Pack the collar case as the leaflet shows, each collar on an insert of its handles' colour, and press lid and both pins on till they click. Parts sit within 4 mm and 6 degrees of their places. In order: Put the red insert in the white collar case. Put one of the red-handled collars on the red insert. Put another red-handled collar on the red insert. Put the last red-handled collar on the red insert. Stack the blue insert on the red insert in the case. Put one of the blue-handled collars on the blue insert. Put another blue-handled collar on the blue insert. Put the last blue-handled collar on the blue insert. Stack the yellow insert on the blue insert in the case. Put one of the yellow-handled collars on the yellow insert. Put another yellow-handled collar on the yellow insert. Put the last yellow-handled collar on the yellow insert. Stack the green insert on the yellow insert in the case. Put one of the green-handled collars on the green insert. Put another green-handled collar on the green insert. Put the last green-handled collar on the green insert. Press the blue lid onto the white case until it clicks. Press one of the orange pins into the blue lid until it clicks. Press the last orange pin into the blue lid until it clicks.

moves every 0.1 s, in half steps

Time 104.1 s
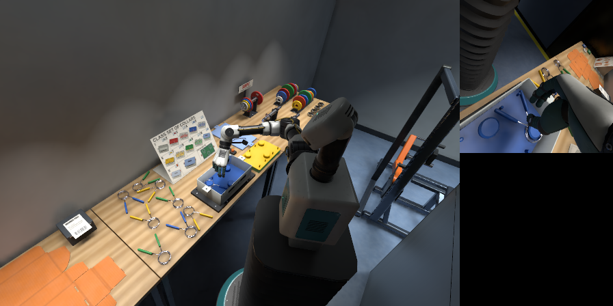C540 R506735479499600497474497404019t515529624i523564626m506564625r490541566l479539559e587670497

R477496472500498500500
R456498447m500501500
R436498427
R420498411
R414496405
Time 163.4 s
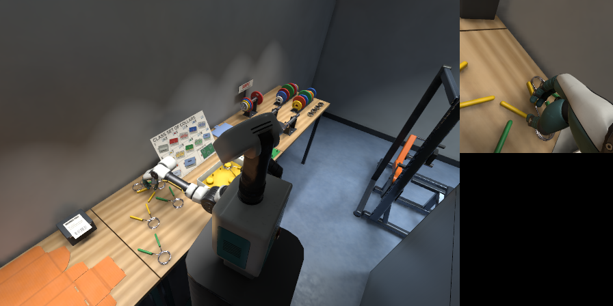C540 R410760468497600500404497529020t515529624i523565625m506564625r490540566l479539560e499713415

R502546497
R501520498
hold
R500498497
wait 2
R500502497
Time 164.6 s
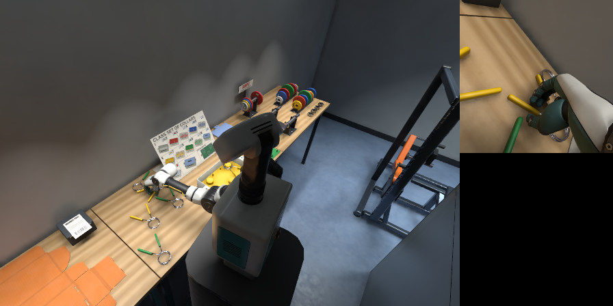C540 R410770468497600501404497528020t515529624i523565625m506564625r490540566l479539560e498713415

hold
hold
hold
Rt500504500i500496500m500495500
hold
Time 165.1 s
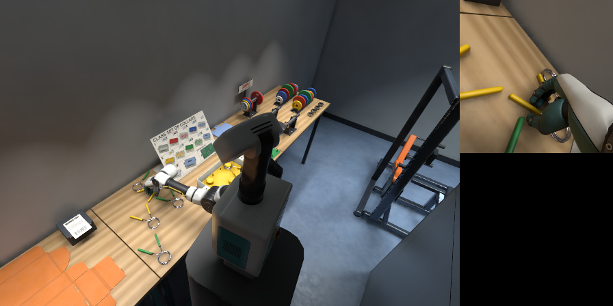C540 R410771468497600501404496528017t515531624i523563625m506562625r490540566l479539560e498713415

Rt500504500i500496500m500495500
Rt500504500i500496500m500495500
Ri500496500m500495500
Rt499503500i500496500m500495500
Rt499504500i500496500m500500499
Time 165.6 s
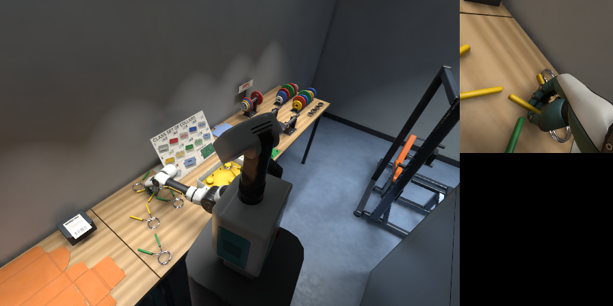C540 R410771468496600501404496528007t515535624i524557625m506556626r490540566l479539560e498713415

Rt500499500i500496500m500501499
Rt500501500i500498500m500499500
Rt501509497i499497498m500494498r500500499l500500499
Rt502518494i499494497m499491497r500500497l501500497
Rt502522491i498491496m499490495
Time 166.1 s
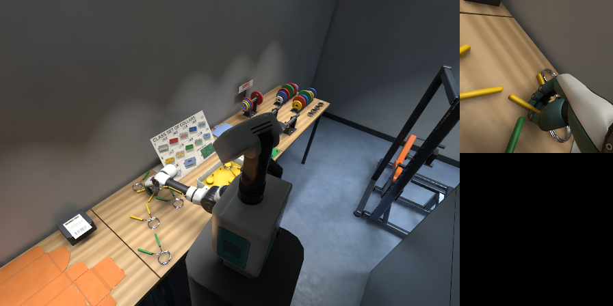C540 R410771468497600501404496528004t515536624i524556625m506556625r490540564l479539558e498713415

Rt502521492m499490495r500500497l501501497
Rt502520492r500500497l501500497
Rt502519493
Rr500500497l500500498
hold
Rr500501497l500500498
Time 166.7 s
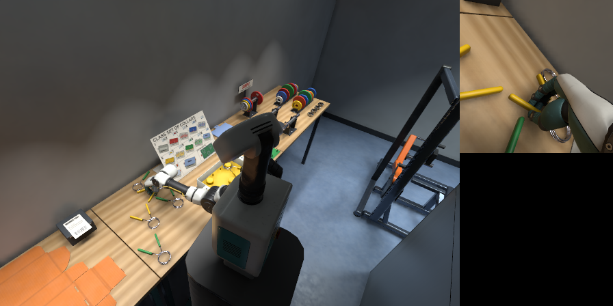C540 R410771468496600501404496528004t515537624i523556625m506556625r490540559l479540554e498713415

R501486498
R501474498l500501498
R502448497
R501420498r499501499
R500392497
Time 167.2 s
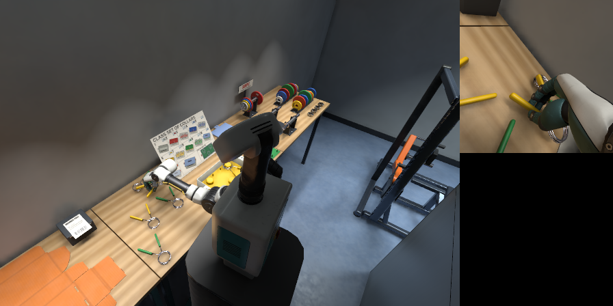C540 R410760468496600501404496528004t515537624i523556625m506556625r490541557l479541552e499713415

R502380497m499489495l500501499
R510382497500496500500r500501499
R524394501500488500500
R560430508498472499500
R593462511498456499500
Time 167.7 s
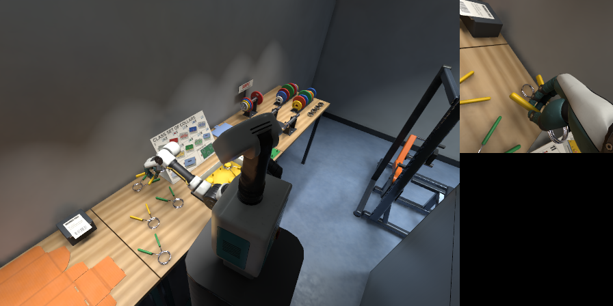C540 R415737469496600501402496519004t515537624i523556625m505555626r490542556l478542551e501713419

R617486512500446500500
R624492512500442500500
R627496512498440499500
R627496512498438499500
R627498512498438499500
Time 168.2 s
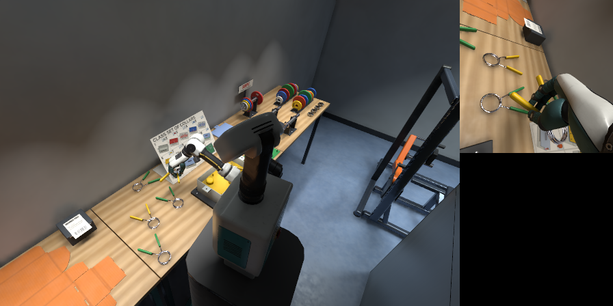C540 R446735472497600500405497470004t515537624i523556625m505555626r490542556l478542551e533713441

R626496513498438499500
R626496513497440500500
R626496513497440500500
R626496513499442502500
R627496515500440500500
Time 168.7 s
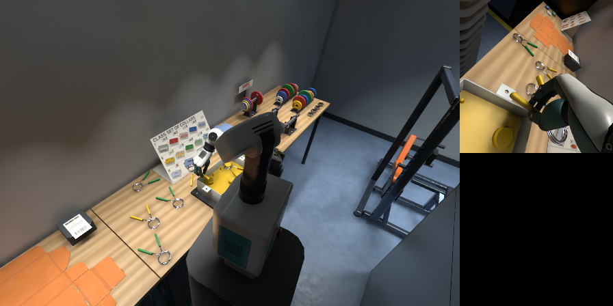C540 R482735476497600498438497422004t515537624i523556625m505555626r490542556l478542551e564690460

R625496515498442499500t501519493m500489494r500501500
R619496513498444499500
R595496510498454499500
R568496507498468499500
R536496505498482499500
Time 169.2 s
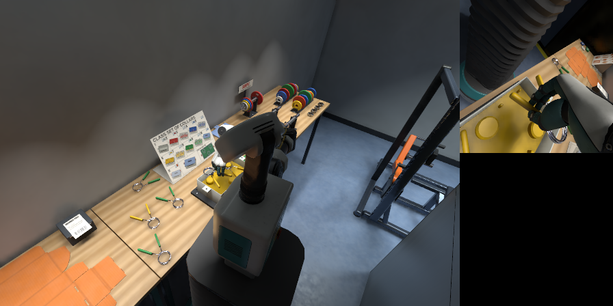C540 R506735479499600497473497404004t515537624i523555625m506555626r490543556l478542551e575665467

R513496503500494500500
hold
hold
hold
R500504497
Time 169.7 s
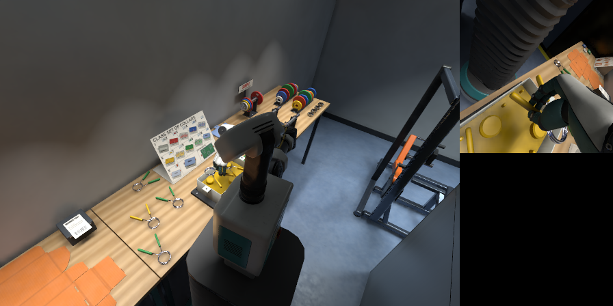C540 R507735479499600497474497404004t515537624i523555625m506555626r490543556l478542551e575663468

R498518496500498500500
R496538495
R496554495
R498554496
R500548497
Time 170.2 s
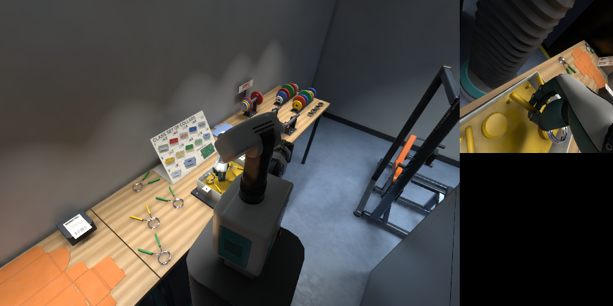C540 R507747479499600496475496403004t515537624i523555625m506555626r490543556l478542551e573679462

R498536499
R500528497
R500524497
R500524497
R500518500
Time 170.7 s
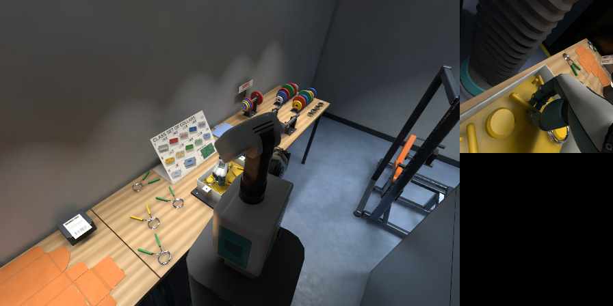C540 R507755479499600496475496403004t515537624i523556625m506555626r490543556l478542551e570688458

R501510498
R500504497
hold
hold
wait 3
R498498499
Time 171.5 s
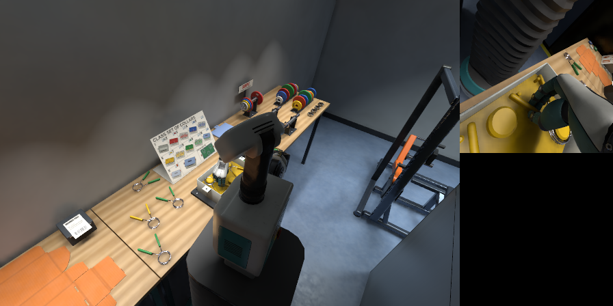C540 R507757479499600497475496403004t515536624i523555625m506555625r490543556l478542551e570690457

hold
hold
hold
Rt500510497i499496499m500495498
Rt499500500i500499500m500499500
R500498500t500498500i500502500m500502500
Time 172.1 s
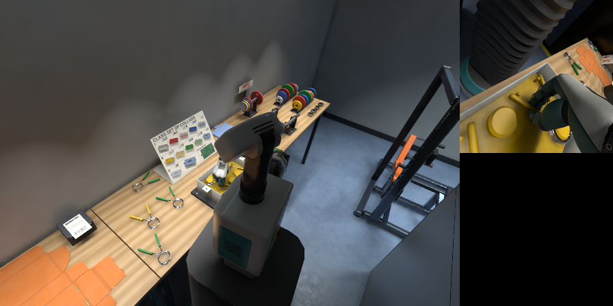C540 R507757479499600497475496403005t515535624i523556625m507555625r490543556l478542551e569690457

Rt500496500i500504500m500504500
Rt500494500i500507500m500509500r500499502l500499501
R498496499500498500500t500495500i500506500m500508500r500498504l501497503
R498490499t500498500m500505500r500499503l501498505
R498480499m500501500r500499506
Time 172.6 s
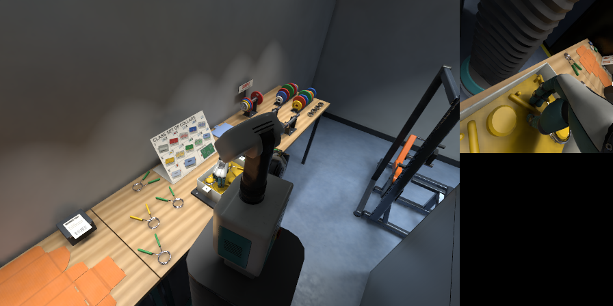C540 R507756479499600496475496403019t515529625i523563625m507564625r490541559l479539554e569690457

R498462499l500500502
R500444497r500499505l500500502
R500424497r500500502
R500416497r500500502l500500502
R500428497
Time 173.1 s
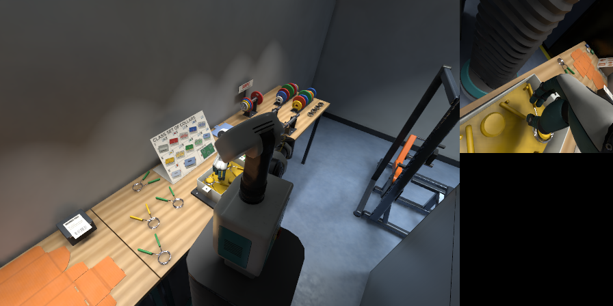C540 R507740479499600497476497403019t515530625i523563625m507564625r490540565l478539558e574674464

R500448497l500500502
R500472497
hold
hold
hold
R480496490500506500500t500499500i500501500m500501500
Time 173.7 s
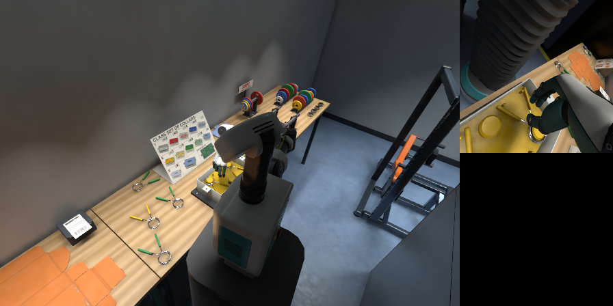C540 R507735479499600496475496403019t515530625i523563625m507564625r490540566l478539559e575665467

R456496479500512500500
R423498466500518500500
R400498456501524498500
R385498449500528500500
R382496450502528501500
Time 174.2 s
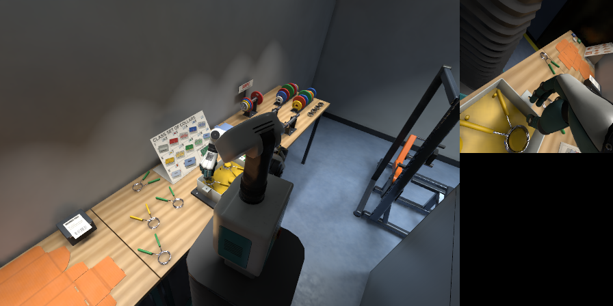C540 R487735471499600496459496409021t515529625i523564625m507565625r490540566l478539559e565688461

R382498450502528501500
R383498448500526500500
R383498448500526500500
R383496448502528501500
R387496451502528501500
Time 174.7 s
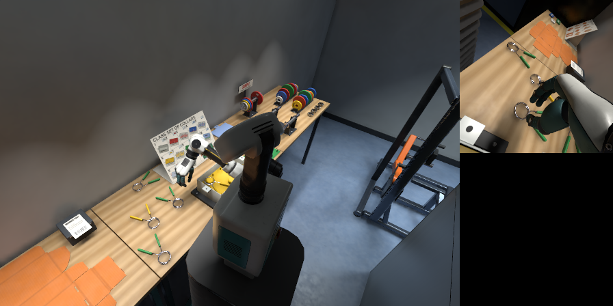C540 R460735460498600496441496420021t515529625i523564625m507565625r490540566l478539559e535711443

R385498450502528501500
R385498449502526501500
R386498448503526500500
R388498449503528500500
R389500450502526501500
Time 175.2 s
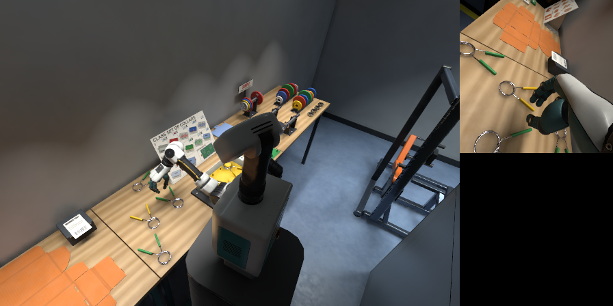C540 R427735446498600497421497439021t515529625i523564625m507565625r490540566l478539559e505715421

R406514458502522501500
R429534468502518501500
R461562482
R485586493502504501500
R500600500
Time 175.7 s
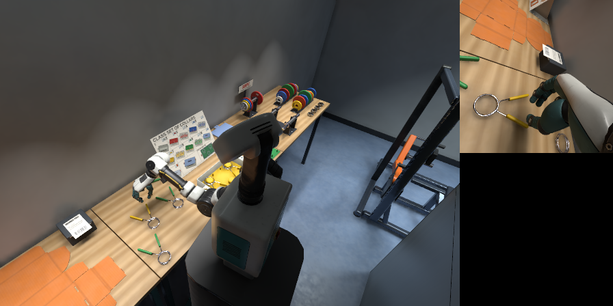C540 R411744439498600497414497449021t515529625i523564625m507565625r490540566l478539559e495712411

R504598501
R504578501
R503554500
R501526498
hold
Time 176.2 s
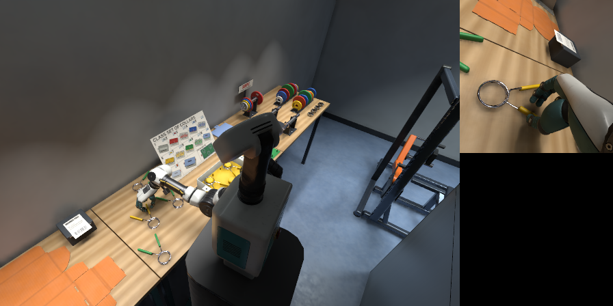C540 R411764439498600498414497449021t515529625i523564625m507565625r490540566l478539559e497713411

hold
hold
hold
R502502497502500501500
R504510495
R502520494
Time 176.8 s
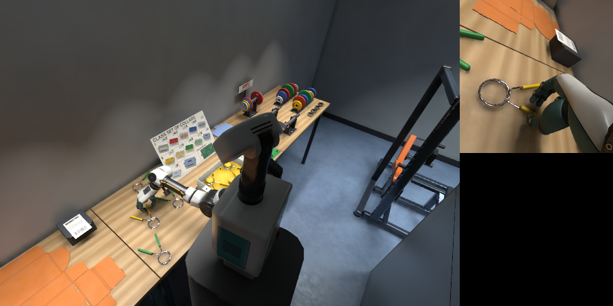C540 R411766439497600498414497449021t515529625i523564625m507565625r490540566l478539559e497714410

R501524496
R501520496
R501514498
hold
R501500498502500501500
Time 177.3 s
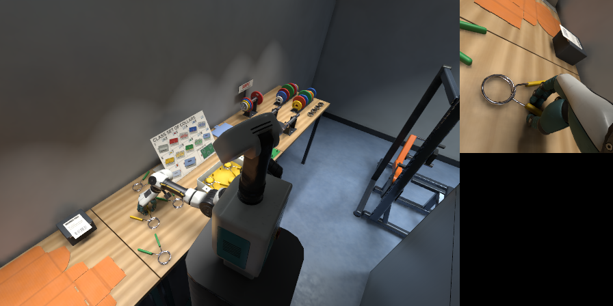C540 R412771439497600498414497449021t515529625i523564625m507565625r490540566l478539559e497713411

hold
Rt500506500i500496500m500495500
hold
Rt500506500i500496500m500495500
Rt500505500i500496500m500494500
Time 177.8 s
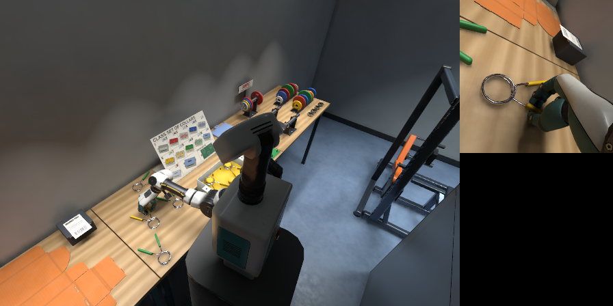C540 R412771439497600499414496449011t515534625i523561625m507560625r490540566l478539559e497714410

Rt500505500i500496500m500495500
Rt500505500i500495500m500494500
Rt500500499i500495500m500500499
Rt500506498i500498499m499496498
Rt501515495i499496498m499493497r500500498l501500498
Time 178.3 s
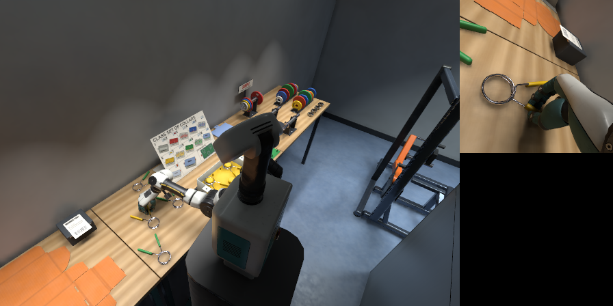C540 R412771439497600499414496449006t515535625i524556626m507557625r490540566l478539559e497714410

Rt502523492i498493497m499490496r500500497
Rt503523491i498491496m499490495l501501497
Ri498490496m499489494r500500497
Rr500500497l501500498
Rl500500498
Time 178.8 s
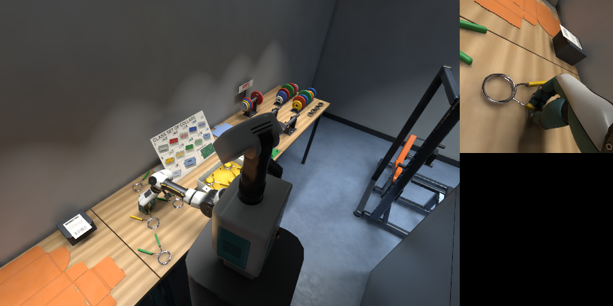C540 R412771439497600499414496449003t515538624i523557625m506556626r490540561l479540555e497714410

Rm500489495r500500497l500500498
hold
Rt502521492r500501497l500501498
hold
R502496497
Rr499501498l500501498
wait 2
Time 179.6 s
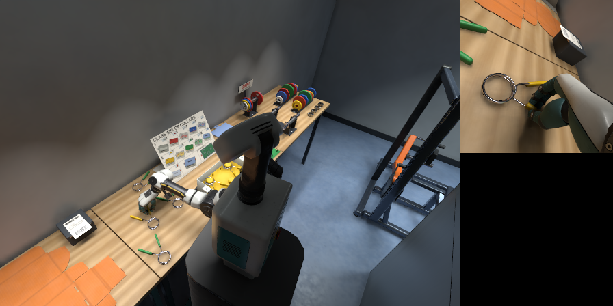C540 R412771439497600499414496449003t515538625i523557625m507556626r490542556l478541551e498714410

R500486497
R500474497
R500450497
R501428498
R501402498
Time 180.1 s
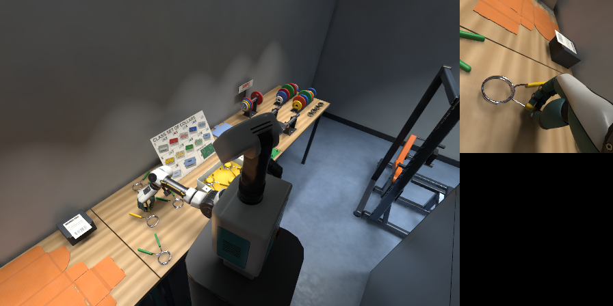C540 R412763439496600499414496449003t515538625i523557625m507556626r490542556l478542551e498714409

R501386498
R507384498498498499500
R518394496498494499500
R548424497498484499500
R574456496498476499500
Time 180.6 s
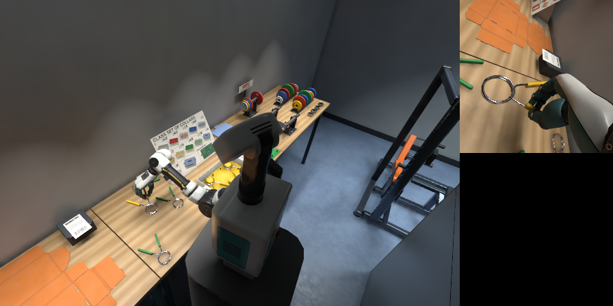C540 R416737438496600499417496445003t515538625i523557625m507556626r490542556l478542551e497713411

R578480494498476499500
R560492493498482499500
R534498496500488497500
hold
hold
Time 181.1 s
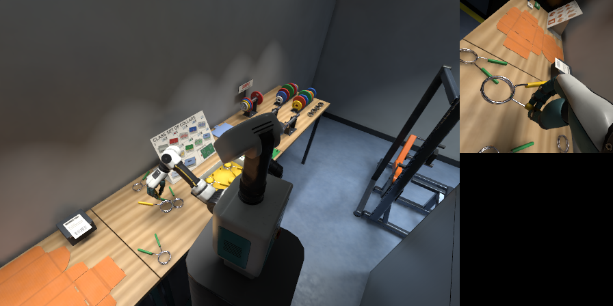C540 R428735438497600498425497434003t515538625i523557625m507556626r490542556l478542551e505717414

hold
R502496497
R502496497 B500499500
B498495498
B496489496
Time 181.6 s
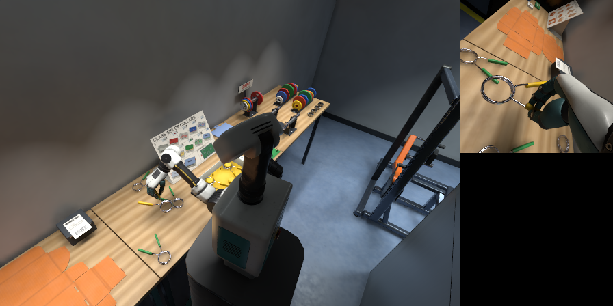C540 R429735438498600498425497434003t515538625i523557625m507556626r490542556l478542551e505717415

B494484494
B492478493
B490473491
B489469489
B488465488
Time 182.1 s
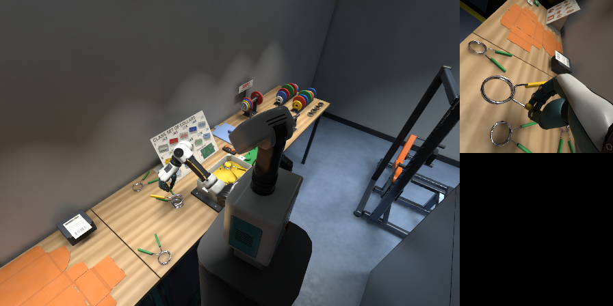C540 R442735450498600498423497436003t515538625i523557625m507556626r490542556l478542551e517717424

B486461487
B485459486
B484457485
B483455484
B483454484
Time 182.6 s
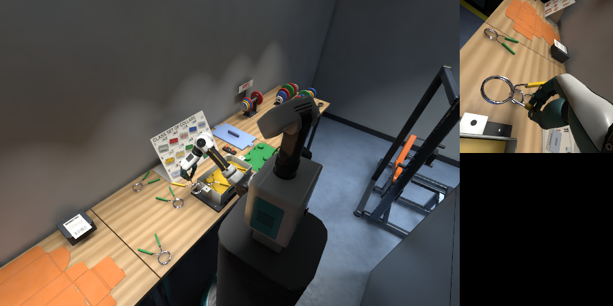C540 R465735471497600498420497441003t515538625i523557625m507556626r490542556l478542551e539717441

B483454484
B484456485
B485458485
B485459485
B486462487
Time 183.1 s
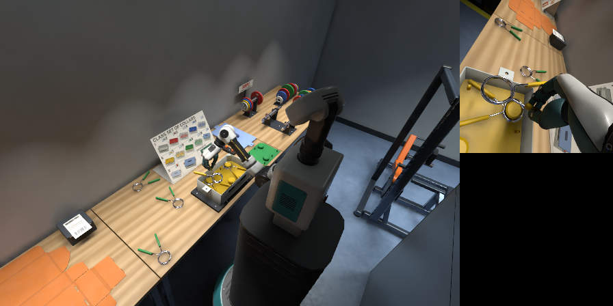C540 R491735490497600498416497445003t515538625i523557625m507556626r490542556l478542551e563717456

B487465488
B489470489
B491474491
B493479493
B495485495
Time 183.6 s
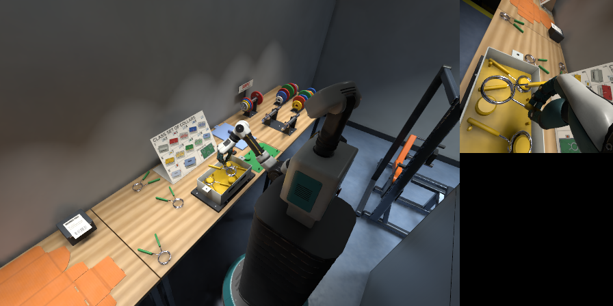C540 R509735503497600498414497449003t515538625i523557625m507556626r490542556l478542551e579717466

B496491497
B498496499
hold
hold
hold
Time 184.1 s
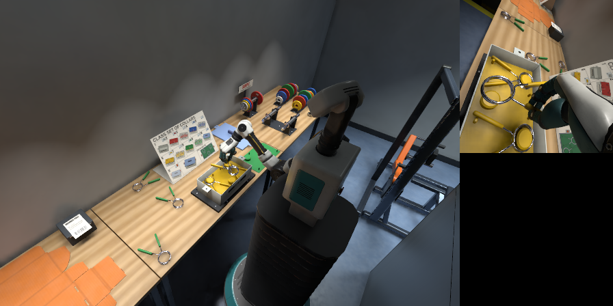C540 R511735504497600498414497449003t515538625i523557625m507556626r490542556l478542551e582717467

hold
hold
hold
hold
hold
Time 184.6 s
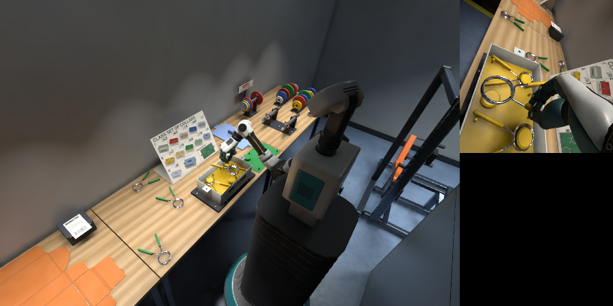C540 R512735505497600498414497449003t515538625i523557625m507556626r490542556l478542551e582717467

R496504496500498500500
R493514492500494500500
R491534491500494500500
R491548491500494500500
R495556493
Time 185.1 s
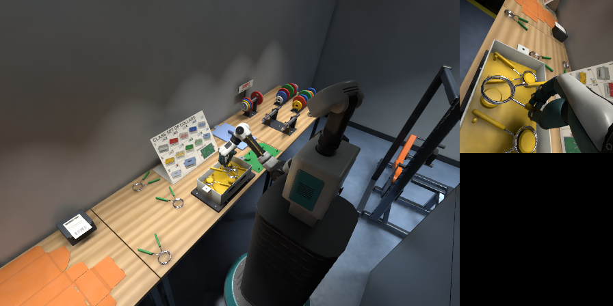C540 R510742503498600498416497446003t515538625i523557625m507556626r490542556l478542551e581717466

R497550496
R501540498
R502530496
R502526496
R501524498
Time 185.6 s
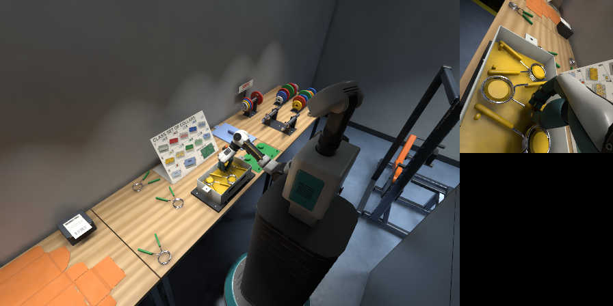C540 R510752503498600498416497445003t515538625i523557625m507556626r490542556l478542551e583718464

R501518498
R499510497
R499502497
hold
Rt501521491m499490495r500501500
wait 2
R501498498t500511497i499495498m500495498
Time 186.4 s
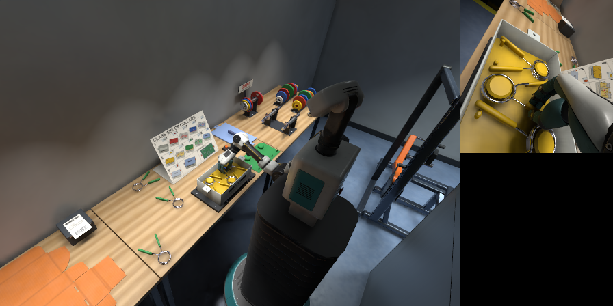C540 R510756503498600498416497445003t515538624i523557625m507556626r490543556l478542551e583718464

Rt500500501i500499500m500499500r500499500
Rt500498500i500502500m500502500
Rt500497500i500504500m500504500
R501498498499500502500t500493499i500508500m500508499r500499502l500499501
R501496498r500498503l501497503
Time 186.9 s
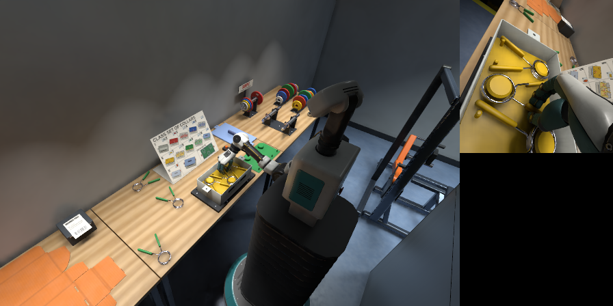C540 R510757503497600498416496445016t515532625i524563625m507562625r490541557l478541551e583718464

R501490498t500496499i500503500r500499506l501498505
R499480497t500499500m500501500
R499464497i500499500r500500503l500500502
R499446497r500500502l500500503
R499426497r500500502
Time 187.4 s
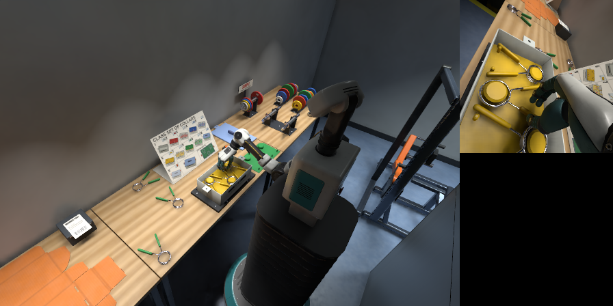C540 R510750503497600498416496445020t515529625i524564625m507565625r490540563l479539556e583718465

R501416498r500500502l500500503
R501428498r500500502
R501448498r500500502
R500472496
hold
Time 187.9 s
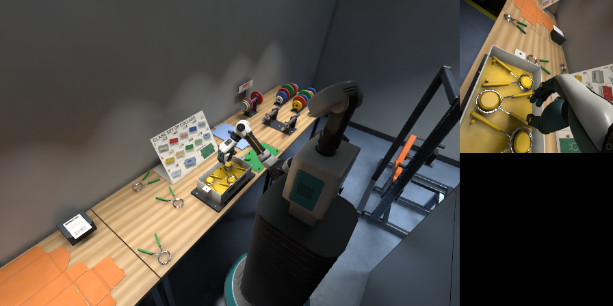C540 R510735503497600498416496445020t515529625i524564625m507565625r490540566l478539559e580716467

hold
hold
R521498513t500488500i500512500m500511500
R543496531503498499500t500481500i500519500m500518500
R574496553
R592496566500496500500
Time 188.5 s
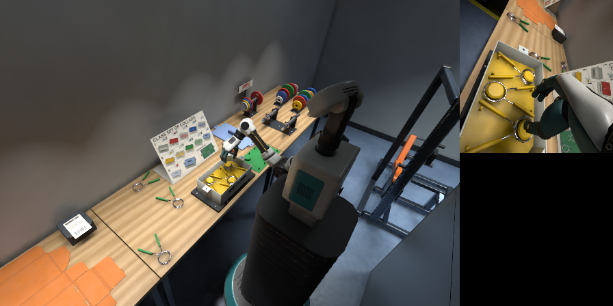C540 R515735508497600499417497445046t515516625i524578626m507578625r490540566l478539559e588716474

R604498575500496500500
R605498575500496500500
R605496575
R605496575500498500500
R604496577500496500500
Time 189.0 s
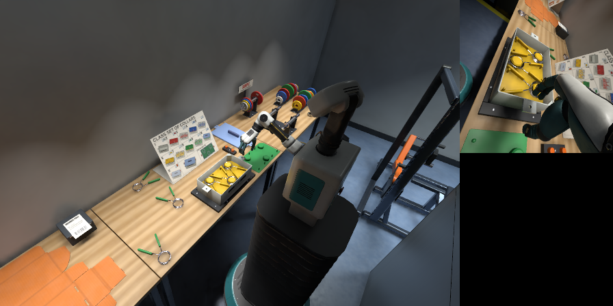C540 R545735530497600499418497442057t515510625i524583625m507582625r490540566l478539559e619708494

R604496577
R606496578500496500500
R605498575
R596506568500498500500
R582520559501498498500
